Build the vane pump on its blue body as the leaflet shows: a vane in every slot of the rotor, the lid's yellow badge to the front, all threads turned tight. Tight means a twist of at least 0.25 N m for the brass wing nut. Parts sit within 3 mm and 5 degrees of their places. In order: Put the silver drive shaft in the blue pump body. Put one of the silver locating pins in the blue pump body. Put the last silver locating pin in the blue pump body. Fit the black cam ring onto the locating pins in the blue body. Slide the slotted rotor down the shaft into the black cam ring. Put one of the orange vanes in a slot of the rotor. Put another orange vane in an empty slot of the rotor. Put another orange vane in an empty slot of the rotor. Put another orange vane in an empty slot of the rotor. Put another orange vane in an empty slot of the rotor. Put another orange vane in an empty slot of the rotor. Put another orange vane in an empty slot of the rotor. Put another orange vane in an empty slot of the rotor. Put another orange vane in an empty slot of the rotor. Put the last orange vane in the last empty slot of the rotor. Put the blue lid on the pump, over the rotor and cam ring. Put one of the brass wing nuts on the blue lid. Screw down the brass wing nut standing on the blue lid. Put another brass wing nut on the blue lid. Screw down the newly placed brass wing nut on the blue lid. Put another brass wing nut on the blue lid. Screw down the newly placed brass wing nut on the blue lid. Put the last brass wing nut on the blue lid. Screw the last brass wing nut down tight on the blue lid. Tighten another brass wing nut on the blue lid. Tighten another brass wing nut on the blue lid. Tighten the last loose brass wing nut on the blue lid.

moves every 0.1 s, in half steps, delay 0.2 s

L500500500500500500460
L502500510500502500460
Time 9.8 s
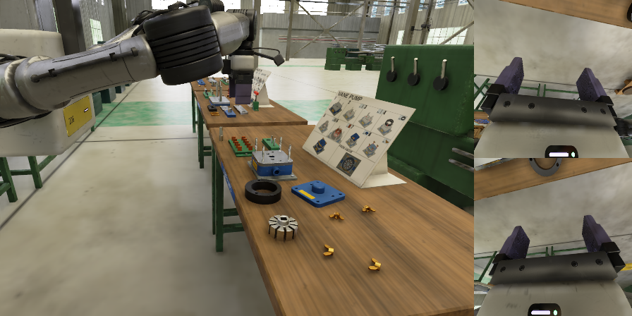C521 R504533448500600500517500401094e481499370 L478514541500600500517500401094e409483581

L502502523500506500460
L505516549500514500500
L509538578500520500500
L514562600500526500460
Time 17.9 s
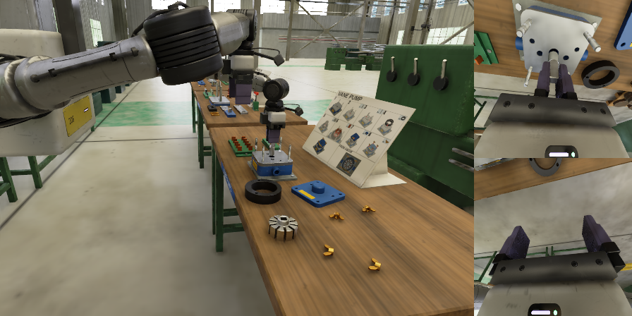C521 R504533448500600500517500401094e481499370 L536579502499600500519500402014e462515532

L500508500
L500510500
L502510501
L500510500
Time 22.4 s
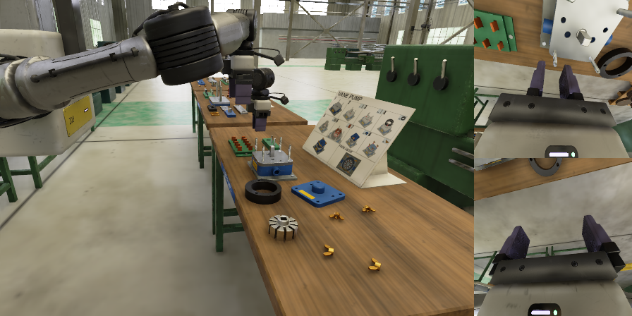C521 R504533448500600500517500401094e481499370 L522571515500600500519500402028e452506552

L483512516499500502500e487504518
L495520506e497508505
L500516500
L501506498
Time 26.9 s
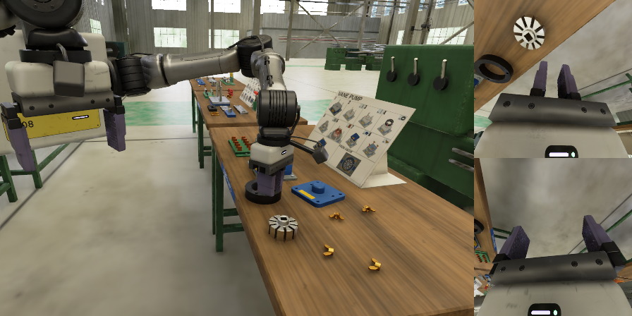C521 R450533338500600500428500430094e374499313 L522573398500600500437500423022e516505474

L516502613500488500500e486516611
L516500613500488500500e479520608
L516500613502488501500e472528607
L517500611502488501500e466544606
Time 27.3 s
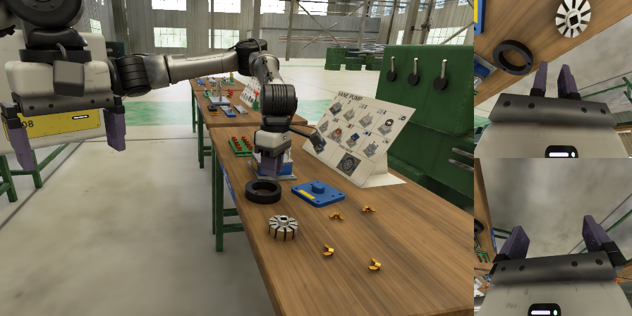C521 R450533338500600500428500430094e374499313 L525573423500600500444500417022e514507498

L519500612500488500500
L518502613500488500500
L516500613500486500500
L517500611502486501500
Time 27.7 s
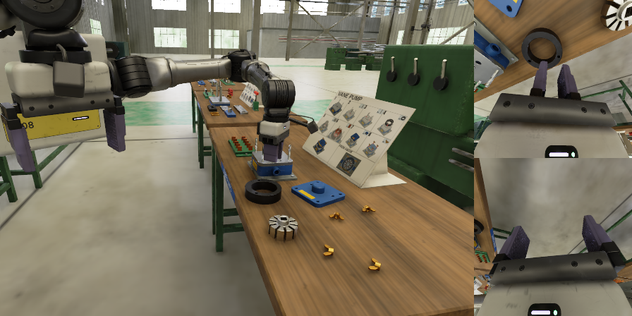C521 R450533338500600500428500430094e374499313 L530573451499600500453499412022e503517528

L517500611502488501500
L517500611501488498500
L519502612501488498500
L518502613502488501500
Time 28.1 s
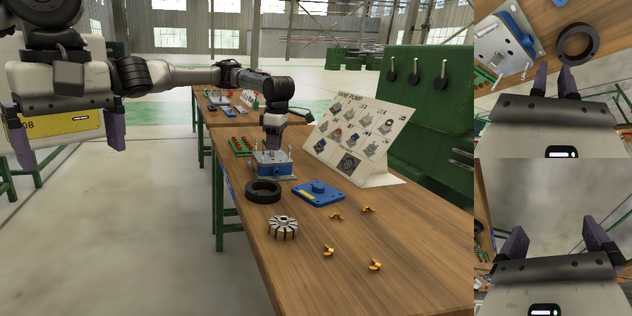C521 R450533338500600500428500430094e374499313 L533573472499600500460499408022e494525541

L516500613502488501500e441536544
L517500611501488498500e444536537
L517500611500488500500e449528531
L518500613502488501500e454522526
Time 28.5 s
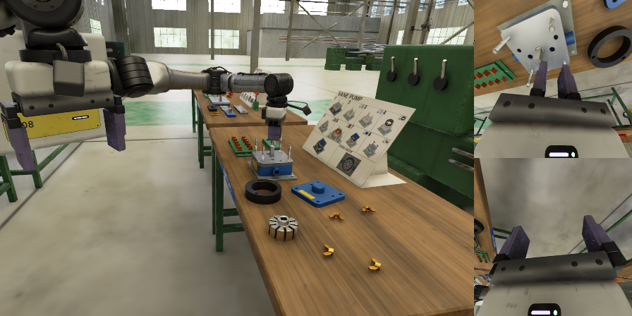C521 R450533338500600500428500430094e374499313 L536573497499600500469500405022e480533553

L519500612501488498500e461516521
L519500612501488498500e464512518
L518500613500488500500e474512512
L519506612502488501500
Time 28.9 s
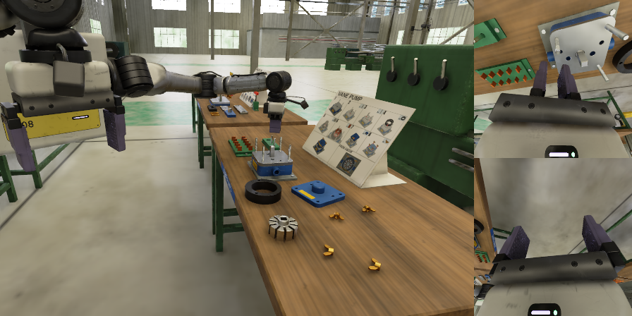C521 R450533338500600500428500430094e374499313 L540573521500600500478500403022e470538559

L518514609503488499500
L517532606501488498500
L516550599501488498500e493510501
L513560578501492498500
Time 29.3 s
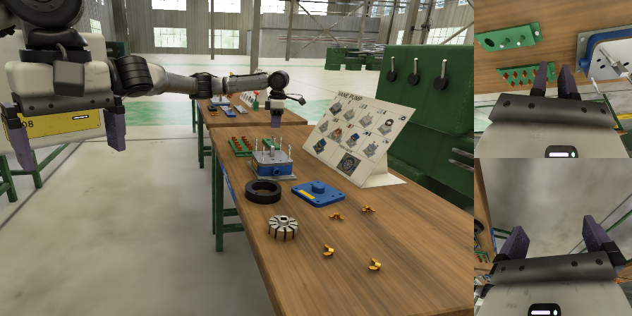C521 R450533338500600500428500430094e374499313 L544576545500600500487500401022e465540561

L510562552501494498500
L507548526
L505530507
L503512499
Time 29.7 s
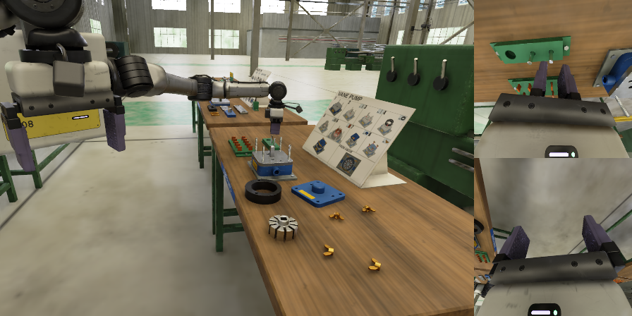C521 R450533338500600500428500430094e374499313 L546588561500600499493499400022e464542561

L501504498
hold
hold
hold
hold
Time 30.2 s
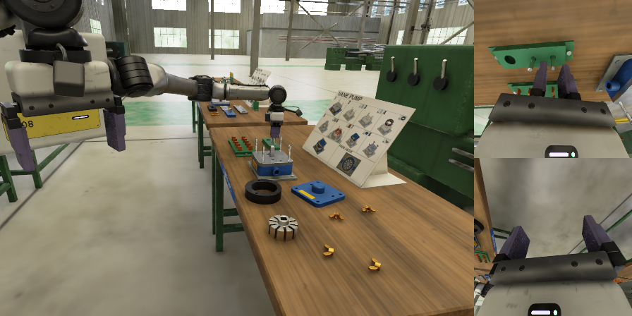C521 R450533338500600500428500430094e374499313 L546591561500600500493500400022e464542561

hold
L500504500
L500512500
L500520500
L500526500
L500522500
L500516500
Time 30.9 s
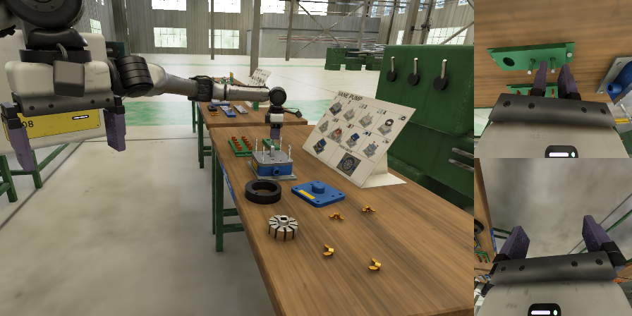C521 R450533338500600500428500430094e374499313 L546593561500600500493500400022e464542561

hold
L500502500501500503500
L500500500501500503478
hold
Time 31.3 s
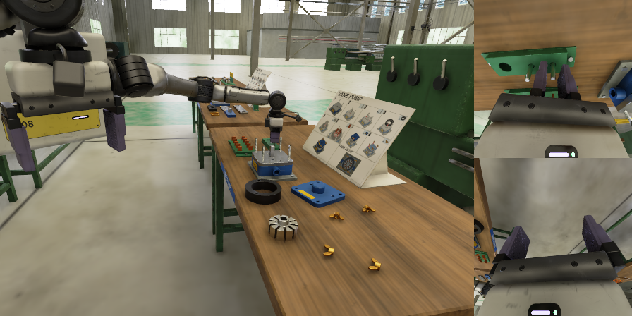C521 R450533338500600500428500430094e374499313 L546597561500600500493500400022e465543560

L500500500
hold
hold
hold
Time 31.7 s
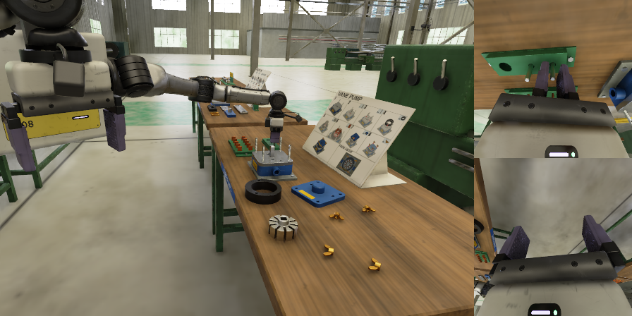C521 R450533338500600500428500430094e374499313 L546597561499600500493500400013e465543560

hold
hold
L500490500
L500476500
L500456496e496496503
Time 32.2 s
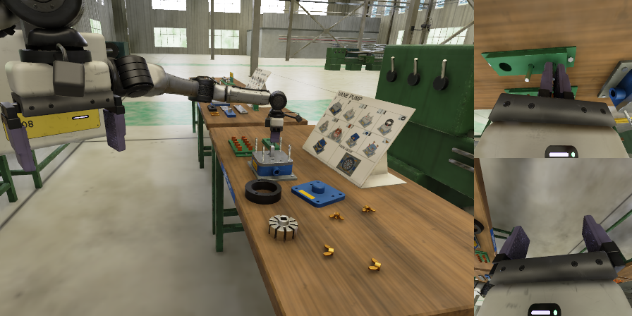C521 R450533338500600500428500430094e374499313 L546597561499600500493500400007e465543560

L499438488e496496503
L496426467500494500500
L490424444500490500500
L486436420500488500500
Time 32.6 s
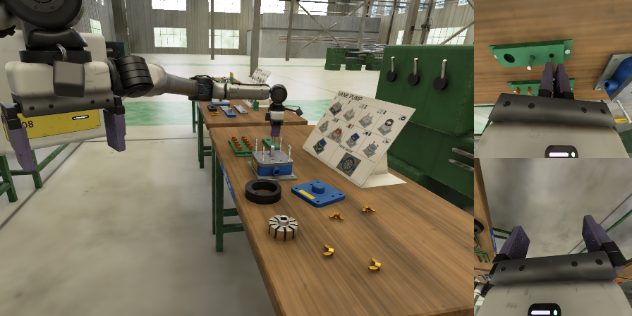C521 R450533338500600500428500430094e374499313 L546588560500600500493500400007e465542561

L483452403500486500500
L483472394498484499500e510486498
L482490391497484501500e512482497
L482498396499484502500e520488492
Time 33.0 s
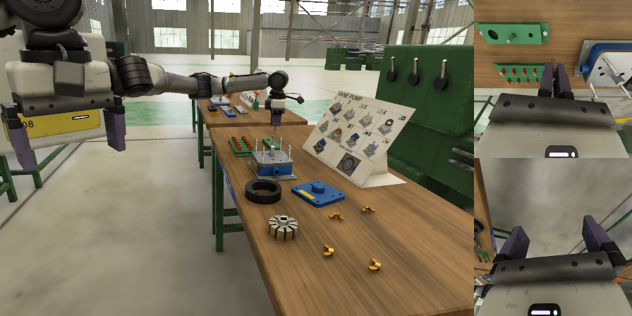C521 R450533338500600500428500430094e374499313 L543574544500600501502501400007e464539561

L483502403500484500500e524498487
L486508420498486499500e518496491
L490518444497490501500e512496495
L494532471e509498495
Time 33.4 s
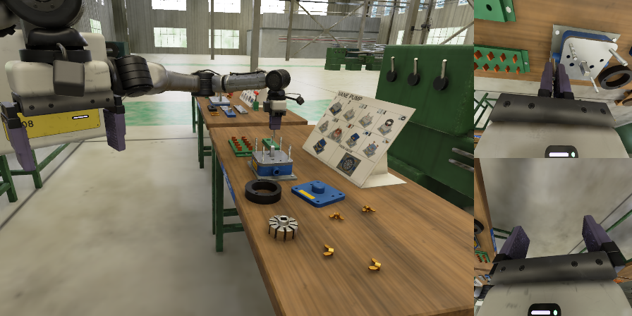C521 R450533338500600500428500430094e374499313 L540573521500600501514501401007e468537560

L499542488e500502500
L499538497e497504501
L500526500
L500514500
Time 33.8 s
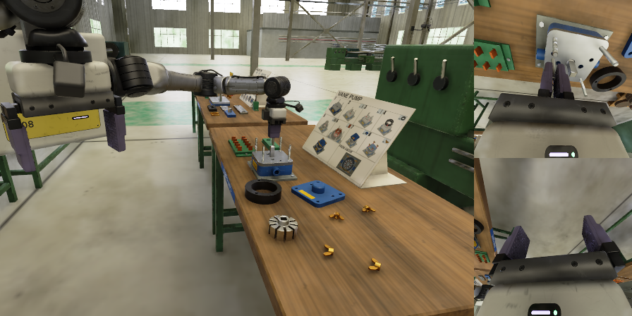C521 R450533338500600500428500430094e374499313 L538580513500600500518500402007e470537559

hold
hold
hold
hold
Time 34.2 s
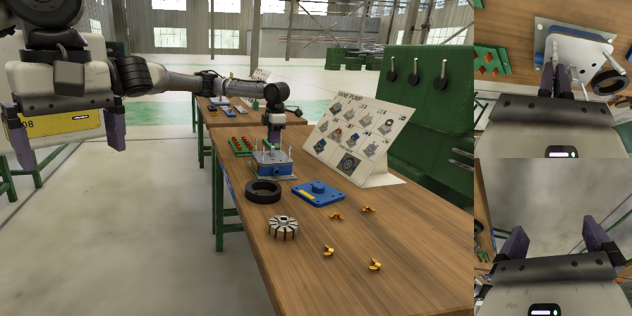C521 R450533338500600500428500430094e374499313 L538582513500600500518500402007e470537559

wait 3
L499504502
L499506502500498500500
L500508500
L500508500
L500510500
L500512500
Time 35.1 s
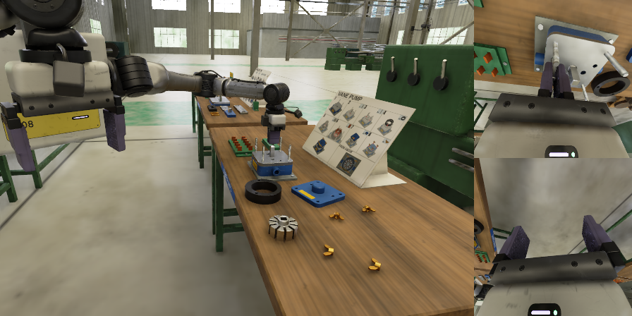C521 R450533338500600500428500430094e374499313 L538584514500600500519500402007e470537559

L500512500
L500508500
L500506500
L500504500
